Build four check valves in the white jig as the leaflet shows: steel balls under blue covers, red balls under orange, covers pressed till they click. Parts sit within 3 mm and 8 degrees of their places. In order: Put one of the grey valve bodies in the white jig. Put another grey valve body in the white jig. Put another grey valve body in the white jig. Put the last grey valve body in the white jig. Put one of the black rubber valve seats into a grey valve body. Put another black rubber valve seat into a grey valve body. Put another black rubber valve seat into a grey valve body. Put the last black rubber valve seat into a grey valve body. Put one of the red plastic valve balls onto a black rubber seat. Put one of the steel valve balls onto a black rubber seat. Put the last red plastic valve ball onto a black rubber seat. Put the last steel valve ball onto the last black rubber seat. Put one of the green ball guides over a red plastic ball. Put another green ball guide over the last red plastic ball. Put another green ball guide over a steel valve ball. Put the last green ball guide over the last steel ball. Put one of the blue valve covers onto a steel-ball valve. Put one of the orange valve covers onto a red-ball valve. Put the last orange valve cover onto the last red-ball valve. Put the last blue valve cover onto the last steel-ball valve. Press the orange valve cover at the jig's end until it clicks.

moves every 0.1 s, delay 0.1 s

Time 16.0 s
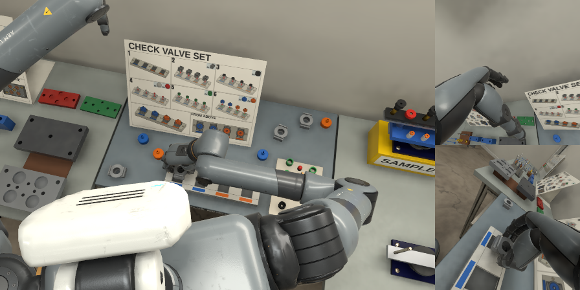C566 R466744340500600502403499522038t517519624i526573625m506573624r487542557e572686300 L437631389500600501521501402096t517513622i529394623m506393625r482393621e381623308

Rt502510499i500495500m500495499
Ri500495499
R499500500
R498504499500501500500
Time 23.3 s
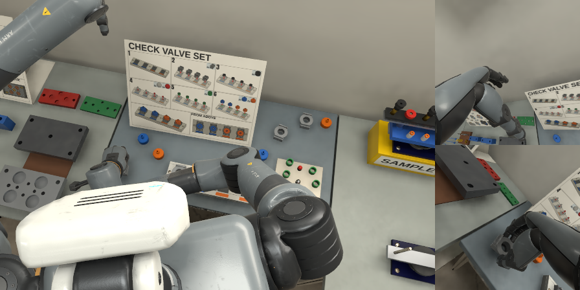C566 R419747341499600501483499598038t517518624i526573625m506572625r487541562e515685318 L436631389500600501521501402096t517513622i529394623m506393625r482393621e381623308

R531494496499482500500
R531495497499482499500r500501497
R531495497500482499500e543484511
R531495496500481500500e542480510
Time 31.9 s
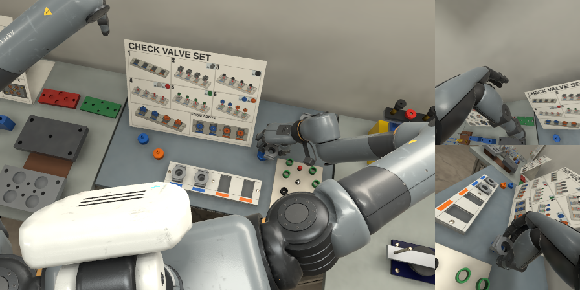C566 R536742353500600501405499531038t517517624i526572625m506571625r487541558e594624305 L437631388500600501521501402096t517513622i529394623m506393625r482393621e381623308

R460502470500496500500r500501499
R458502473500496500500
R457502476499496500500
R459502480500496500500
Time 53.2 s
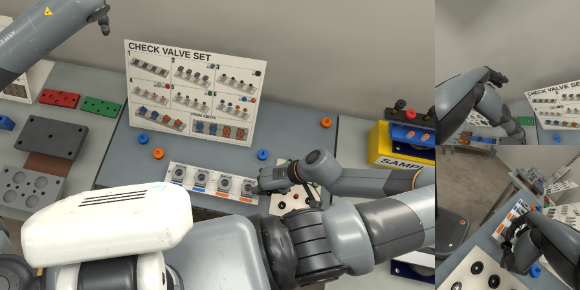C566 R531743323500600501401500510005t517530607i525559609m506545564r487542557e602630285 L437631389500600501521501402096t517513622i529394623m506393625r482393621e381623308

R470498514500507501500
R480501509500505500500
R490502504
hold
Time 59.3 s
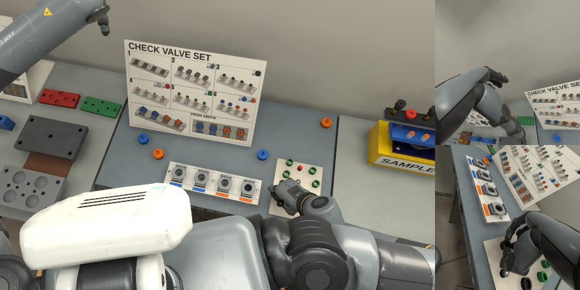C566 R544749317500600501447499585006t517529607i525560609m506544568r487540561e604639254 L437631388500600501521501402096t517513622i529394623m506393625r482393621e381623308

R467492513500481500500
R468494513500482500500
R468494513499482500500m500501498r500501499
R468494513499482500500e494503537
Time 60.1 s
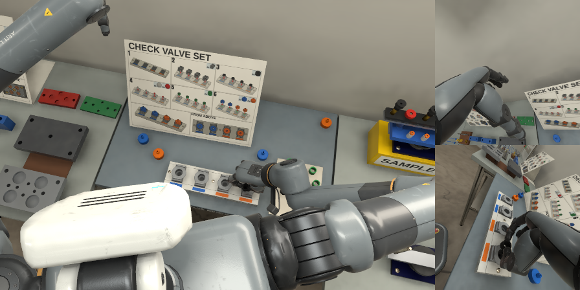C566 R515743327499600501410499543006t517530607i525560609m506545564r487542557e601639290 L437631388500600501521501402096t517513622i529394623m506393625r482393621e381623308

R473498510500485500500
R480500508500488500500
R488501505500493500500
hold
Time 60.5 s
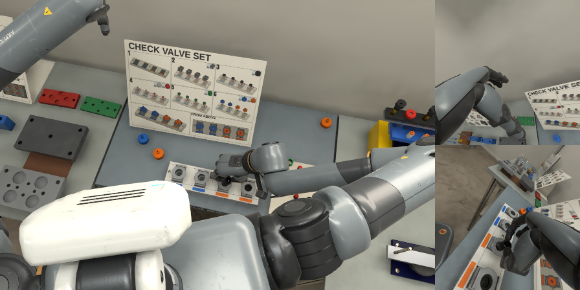C566 R504742331499600501403499524006t517530607i525560609m506545563r486543557e595640305 L437631389500600501521501402096t517513622i529394623m506393625r482393621e381623308

hold
hold
R499510500
R498520500
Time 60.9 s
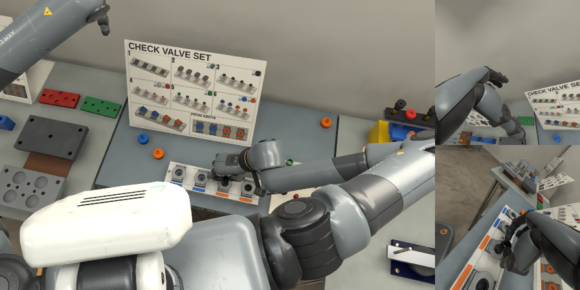C566 R502742332499600501402499520006t517530607i525560609m506545563r486543557e594640306 L437631389500600501521501402096t517513622i529394623m506393625r482393621e381623308

R498518500
R500511500
R500506500
R500504500
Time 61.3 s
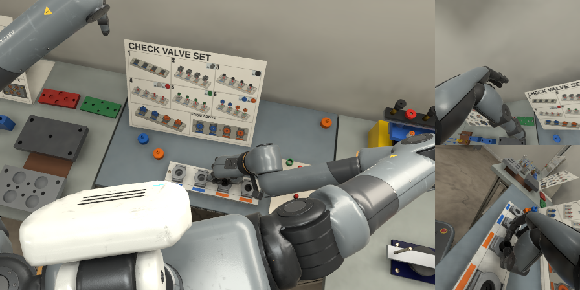C566 R501749332499600501402499520006t517530607i525560609m506545563r486543556e593646307 L437631389500600501521501402096t517513622i529394623m506393625r482393621e381623308

hold
hold
hold
Rt501503499i500497499
R500500500500499500500t499500500i500499500
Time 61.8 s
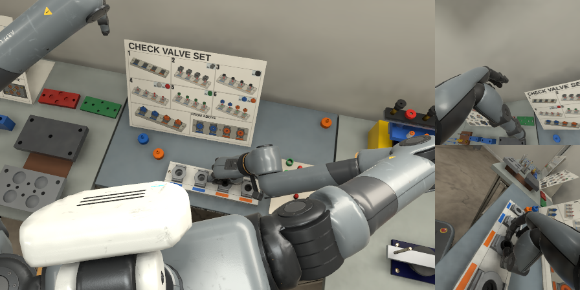C566 R501751332499600501402499520006t517530607i525560609m506545563r486543556e592647306 L437631389500600501521501402096t517513622i529394623m506393625r482393621e381623308

Rt500499500i500501500
R500499500500501500500t500498500i500502500
R500495500500502500500t500497500i500503500
R503490499500504500500t500497500i500504500m500500501
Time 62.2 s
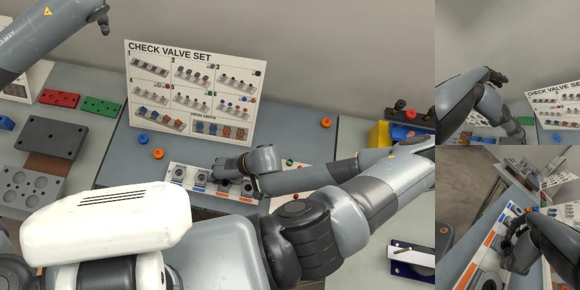C566 R501750332499600501402499520007t517529607i525560609m506545563r486543556e592647307 L437631389500600501521501402096t517513622i529394623m506393625r482393621e381623308

R512487498500509500500t500493500i501509500m500499505r500499505
R523487497501514500500t501495500m500498507r500497506
R531492496501517500500m500499508r500498507
R535498495500517500500m500500506r500499505
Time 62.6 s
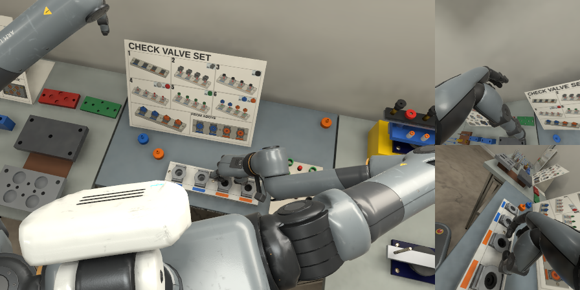C566 R504746332499600501404499529015t517524607i526567609m506544566r487542559e597644299 L437631389500600501521501402096t517513622i529394623m506393625r482393621e381623308

R536502495500518500500i500501500m500500504r500500504
R536504496500518500500m500500503
R535505496500518500500r500500502
R535505496500518500500
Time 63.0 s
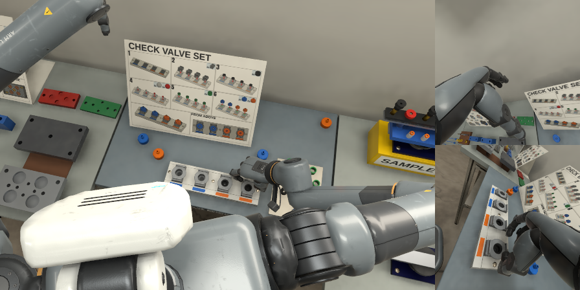C566 R522745330499600501418499557018t517522607i526571609m506543574r487540566e603641283 L437631389500600501520501402096t517513622i529394623m506393625r482393621e381623308

R536504495500518500500
R536504495500519500500
R535507496501519500500
R534510497501518500500
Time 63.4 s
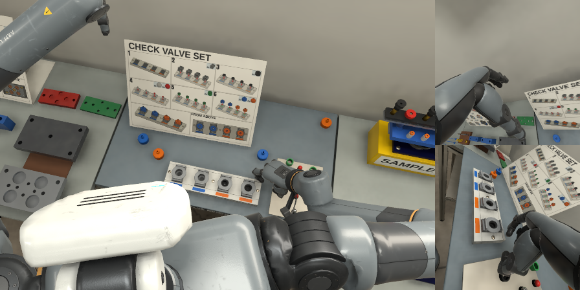C566 R538747328499600500437499577019t518522607i526571609m506543575r487540567e605640267 L437631389500600501521501402096t517513622i529394623m506393625r482393621e381623308

R526513497500515499500
R516513498500511499500
R507509499500506499500
R502503500
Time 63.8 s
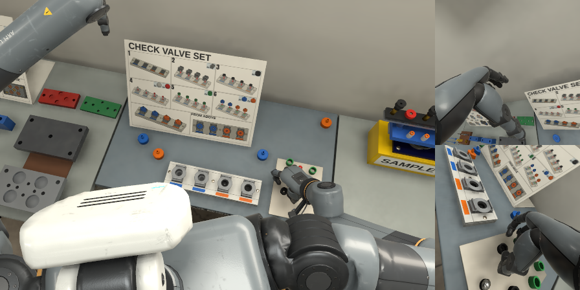C566 R549752327500600501456499590019t518522607i526571609m506543575r487540567e603646254 L437631388500600501521501402096t517513622i529394623m506393625r482393621e381623308

R500500500500500500500
hold
hold
R500506500t500502500i500497500
R500512500t500505500i500495500
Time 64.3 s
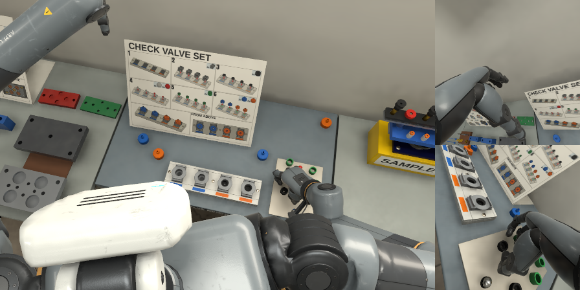C566 R550753327500600501457499590019t518522607i526571609m506543575r487540567e603647253 L437631389500600501521501402096t517513622i529394623m506393625r482393621e381623308

R499509500
Ri500495500
Ri500495500
Rt500501500i500495500
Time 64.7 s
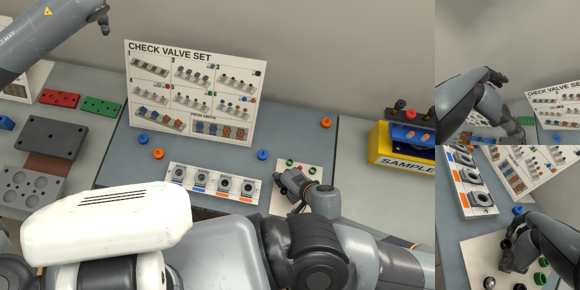C566 R550756327500600501457499590012t518526607i526566609m506543575r487540567e602650252 L437631389500600501521501402096t517513622i529394623m506393625r482393621e381623308

Rt500502500i500495500
Ri500499500
Rt500501500i500499499m500500499r500500499
Rt500503499i500497498m500500497r500500497
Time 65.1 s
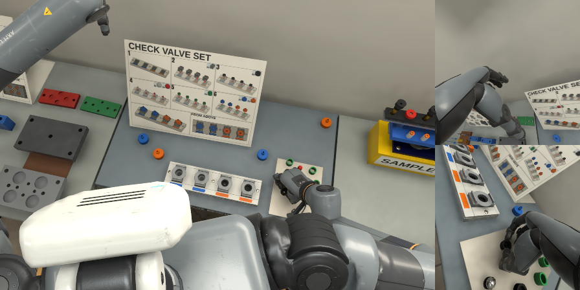C566 R549756327500600501457499590008t518527607i525561609m506543575r487540567e602650252 L437631389500600501521501402096t517513622i529394623m506393625r482393621e381623308

Rt501504498i500494497
R500499500m500500497r500500497
R500495500t501506498i500494497m500500497r500500497
R499490500500499500500m500500497r500500497
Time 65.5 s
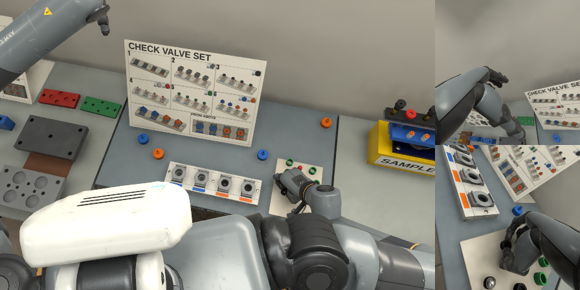C566 R549756327500600501457499590007t518529607i525561608m506544572r487540564e602650253 L437631389500600501521501402096t517513622i529394623m506393625r482393621e381623308

R492484501500495500500m500500497r500500497
R481480503500490500500i499494498m500500497r500500497
R470483505500486500500
R461488506500484500500m500500497r500501497
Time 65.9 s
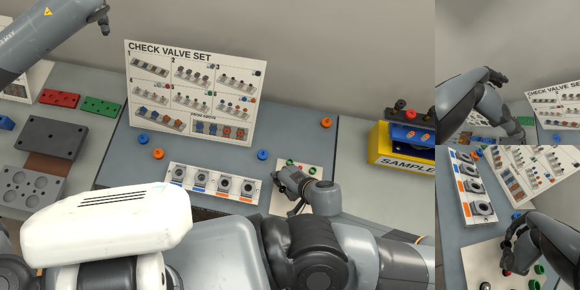C566 R546750327500600501450499587006t518529607i525560608m506544568r487540560e604644257 L437631388500600501521501402096t517513622i529394623m506393625r482393621e381623308

R457491507500483500500
R457493507500483500500
R457494507500483500500t501506498i500494497m500501498r500501499
R457495507500483500500
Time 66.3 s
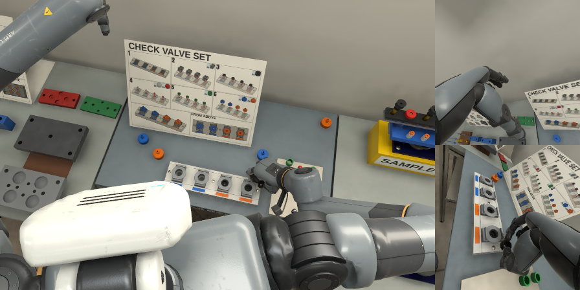C566 R527746330500600501430499571005t517530607i525559609m506544565r487541557e604643274 L437631389500600501521501402096t517513622i529394623m506393625r482393621e381623308

R456495507499483500500
R454494507499483501500
R455494507500483501500e483511541
R455494507500483500500e480510542
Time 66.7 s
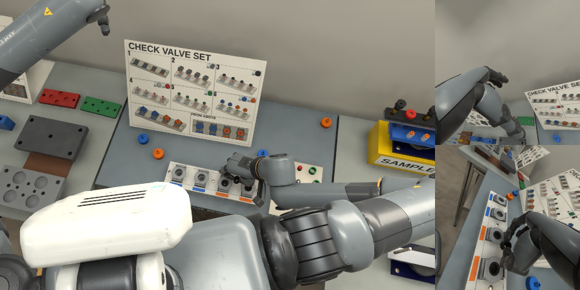C566 R508743333499600501414499551006t517530607i525559609m506545564r487542557e599648291 L437631389500600501521501402096t517513622i529394623m506393625r482393621e381623308

R456494508500483500500
R459496506500484501500
R469499505500488501500
R480501504500492500500
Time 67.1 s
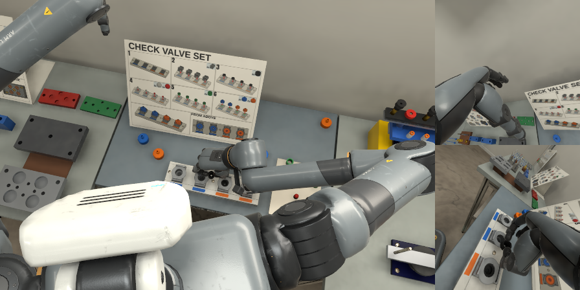C566 R489742335499600501404499527006t517530607i525559609m506545564r487542557e590653308 L437631389500600501521501402096t517513622i529394623m506393625r482393621e381623308

R490501502500496500500
hold
hold
hold
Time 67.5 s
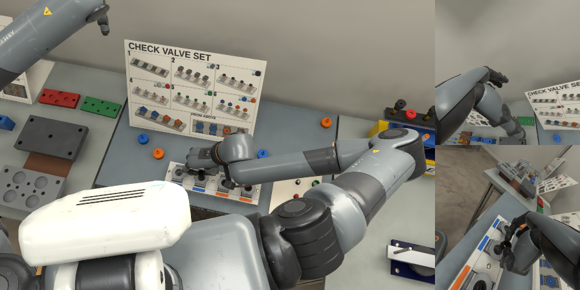C566 R483742336499600501402499520006t517530607i525559609m506545564r487542557e586654313 L437631389500600501521501402096t517513622i529394623m506393625r482393621e381623308

R499511500
R498520500
R499518500
R500511500
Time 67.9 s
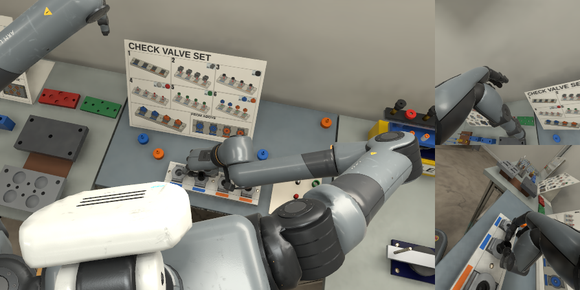C566 R483746336499600501402499520006t517530607i525559609m506545564r487542557e585657313 L437631389500600501521501402096t517513622i529394623m506393625r482393621e381623308

R501507500
R500504499
R500502499
hold
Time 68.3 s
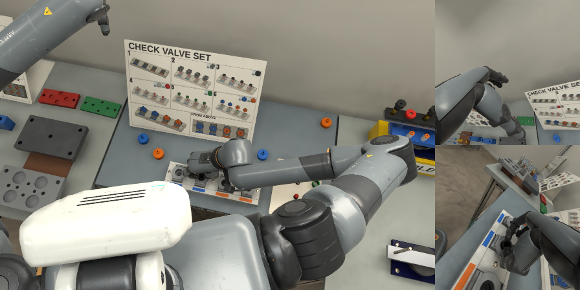C566 R483750336499600501402499520006t517530607i525559609m506545564r487542557e584659313 L437631389500600501521501402096t517513622i529394623m506393625r482393621e381623308

hold
Rt501504498i500495498r500501500
R500500500500499500500t500501499i500498499r500501500
Rt500499500i500501500r500499500
R500499500500501500500t500498500r500499500
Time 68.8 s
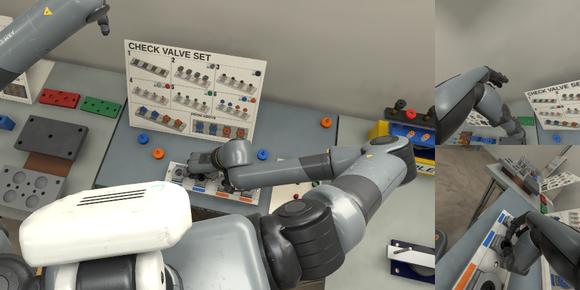C566 R483750336499600501402499519006t517530607i525559609m506545564r486543557e584659313 L437631389500600501521501402096t517513622i529394623m506393625r482393621e381623308

R500495500500502500500t500497500i500502500
R502490499500504500500t500497500i500503500
R511487497500509500500t500495500i501508500m500499503r500500502
R522487495500513500500t500494500i501509500m500500506r500499505
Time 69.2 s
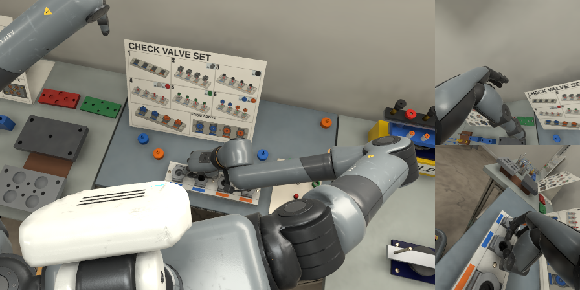C566 R483748336499600501403499522010t517527607i525561609m506545564r487542557e585659312 L437631389500600501521501402096t517513622i529394623m506393625r482393621e381623308

R530491493500516500500t500496500m500499507r500500506
R534496492500517499500m500500506r500499506
R535500491500518499500m500500505r500499505
R535502492501518500500r500499504
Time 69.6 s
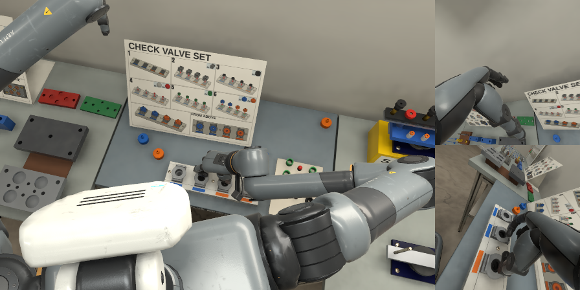C566 R495744334499600501410499544019t517522607i526570609m506544571r487541563e594656299 L437631389500600501521501402096t517513622i529394623m506393625r482393621e381623308

R535502492501518500500m500500502
R535502492500518500500m500500501
R535503492500517500500m500500501
R535503492500517499500
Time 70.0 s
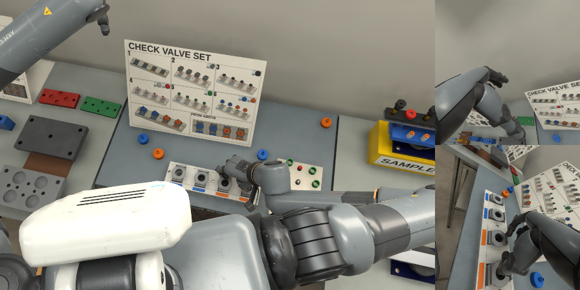C566 R510745331499600501426499567019t517522607i526570609m506544574r487540566e601652283 L437631389500600501521501402096t517513622i529394623m506393625r482393621e381623308

R535503492500518499500
R535502492501518500500e505487473
R535502492501518500500
R535503493500518500500
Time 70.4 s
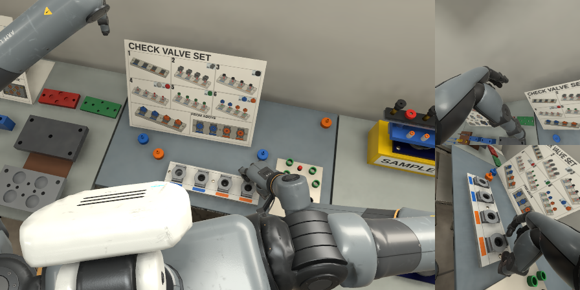C566 R526746327500600501446499584019t517522607i526570609m506544575r487540567e604646271 L437631389500600501521501402096t517513622i529394623m506393625r482393621e381623308

R534503493500518500500
R534502493500518499500
R534502492500518499500
R534503492500518500500e499492476
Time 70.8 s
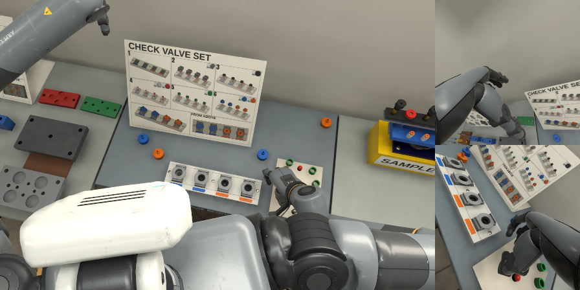C566 R542747324500600501471499596019t517522607i526570609m506544575r487540567e604641260 L437631389500600501521501402096t517513622i529394623m506393625r482393621e381623308

R535503493500518500500e498493479
R535503493500518499500e497496478
R534505493500518500500e496499478
R533508493501517500500e495503480
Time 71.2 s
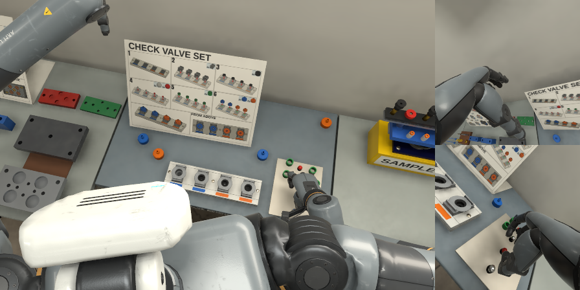C566 R557748321500600500498500600019t517522607i526570609m506544575r487540567e603639250 L437631389500600501521501402096t517513622i529394623m506393625r482393621e381623308

R525511495500514499500e495509485
R515512497500510499500e496512490
R506508499500506500500
R502503499
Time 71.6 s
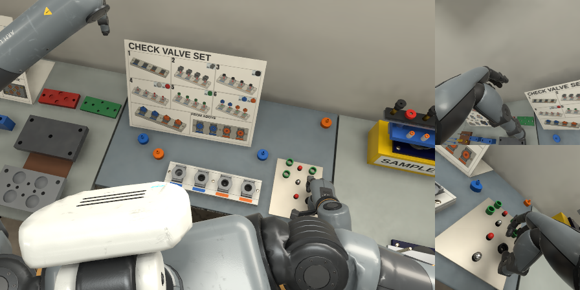C566 R568752319500600501519500598019t517522607i526570609m506544575r487540567e601642243 L437631388500600501521501402096t517513622i529394623m506393625r482393621e381623308

hold
hold
R500506500t500502501i500497500
R500512500t500504501i499495500
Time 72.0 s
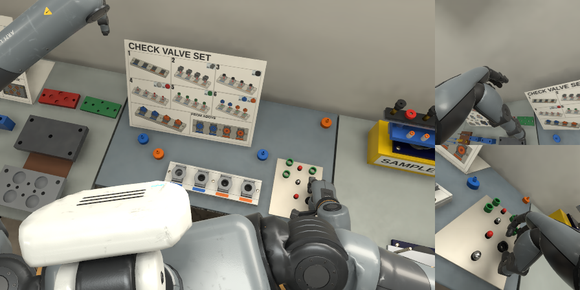C566 R568753319500600500522500598019t517522607i526570609m506544575r487540567e601642243 L437631389500600501521501402096t517513622i529394623m506393625r482393621e381623308

R500509500t500504500
Rt500504500i499495500
Ri499495500
Rt500502500i499495500
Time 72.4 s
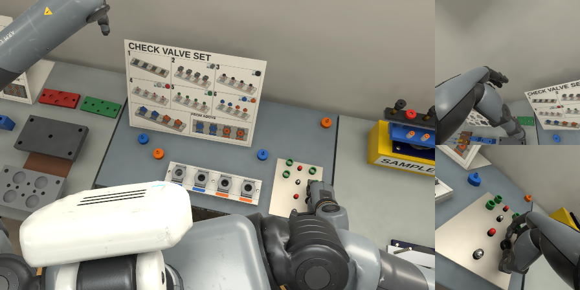C566 R568756319500600500521500598012t517526608i526564609m506544575r487540567e600646242 L437631389500600501521501402096t517513622i529394623m506393625r482393621e381623308

Rt500502500i499495500
Rt500499500i500499500
Rt501501499i500498499m500500499r500500499
Rt501504498i500497497m500500497r500500497
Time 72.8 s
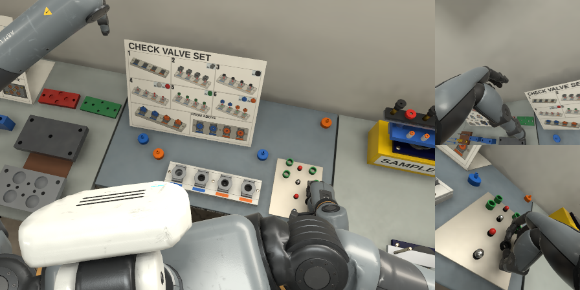C566 R568756319500600500521500598009t517526608i525561609m506544575r487540567e600646242 L437631389500600501521501402096t517513622i529394623m506393625r482393621e381623308

Rt501506498i500495497
R500499500m500500497r500500497
R500495500t500505499i499494498m500500497r500500497
R498489500500498500500m500500497r500500497
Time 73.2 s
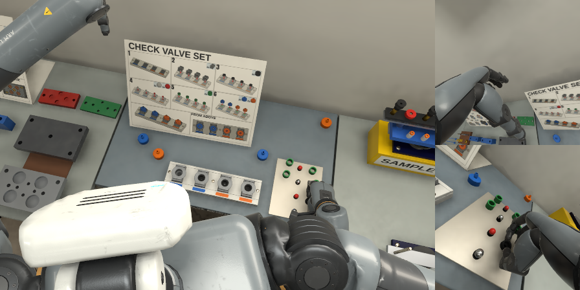C566 R568756319500600500521500598007t517529607i525560608m506544571r487540563e600646242 L437631389500600501521501402096t517513622i529394623m506393625r482393621e381623308

R489483502500493500500t501506498i500494498m500500497r500500497
R479480504500488500500i499494498m500500497r500500497e506482514
R468484507500484500500e507488522
R461490508500482500500t501506498i499493497m500500497r500501498e506496527
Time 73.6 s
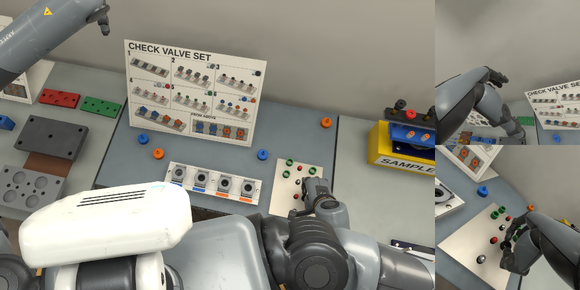C566 R562748320500600501509499600006t517529607i525559609m506544568r487540559e602639245 L437631388500600501521501402096t517513622i529394623m506393625r482393621e381623308

R458494509500481500500
R458496509500481500500m500500497r500501498
R458497509500482500500
R458496509500482500500
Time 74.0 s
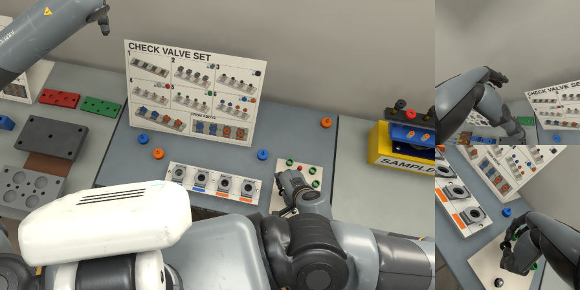C566 R544746324501600501480499598005t517529607i525559609m506544565r487541557e604641257 L437631389500600501521501402096t517513622i529394623m506393625r482393621e381623308

R458497509500482500500m500501499r500502499
R458497510499482501500
R458497510499482501500
R457496509500482501500
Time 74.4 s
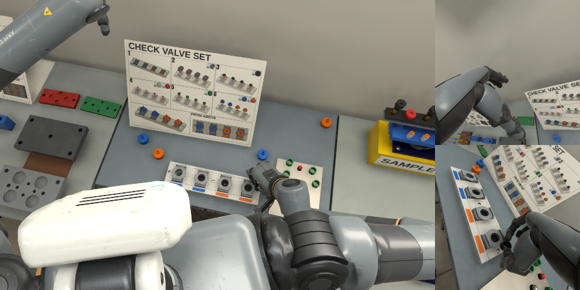C566 R525745328500600501454499589006t517529608i525559609m506545563r486543556e603648268 L437631389500600501521501402096t517513622i529394623m506393625r482393621e381623308

R458496509500482500500
R458496509500482500500e490517535
R458497510500482501500
R458497510499482501500
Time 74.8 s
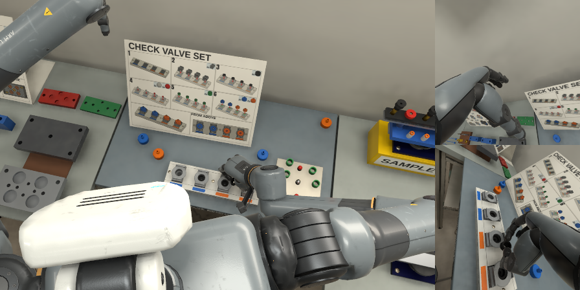C566 R508744331500600502434499575006t517529608i525559609m506545563r486543556e600657281 L437631389500600501521501402096t517513622i529394623m506393625r482393621e381623308

R458496510499481500500
R457496510500482500500
R457496510500482501500
R457496509500482501500
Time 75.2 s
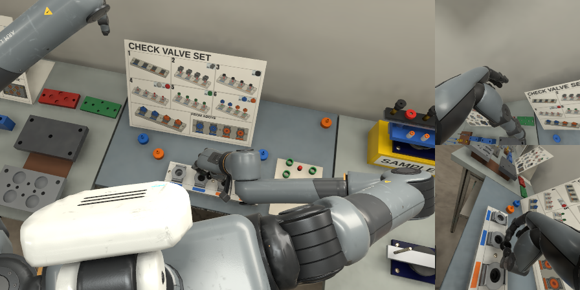C566 R487742336500600501414499551006t517529608i525559609m506545563r486543556e592664297 L437631389500600501521501402096t517513622i529394623m506393625r482393621e381623308

R458496509500482501500
R460498509500483501500e469499539
R468500508500486500500e473497532
R478502506500491500500e480498521
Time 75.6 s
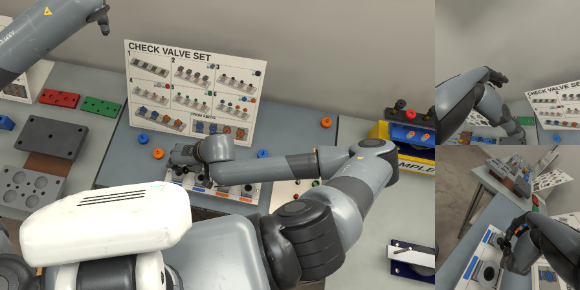C566 R469741340499600502404499526006t517529608i525559609m506545563r486543556e579666314 L437631389500600501521501402096t517513622i529394623m506393625r482393621e381623308

R489502502499495501500e490499510
hold
R501499500500500500500
hold
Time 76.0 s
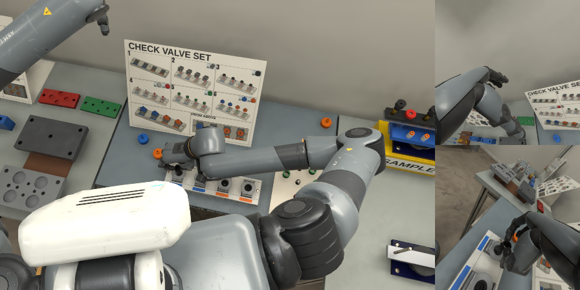C566 R465742340499600501402499520006t517529608i525559609m506545563r486543556e573665320 L437631389500600501521501402096t517513622i529394623m506393625r482393621e381623308

hold
R499511499
R498521499
R499519499
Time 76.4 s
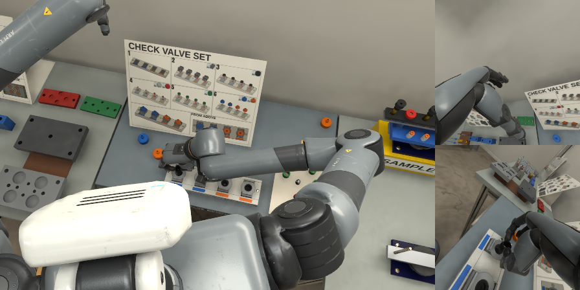C566 R465745340499600501402499520006t517529608i525559609m506545563r486543556e573666319 L437631389500600501521501402096t517513622i529394623m506393625r482393621e381623308

R500511500
R500506500
R500504500
R500502500
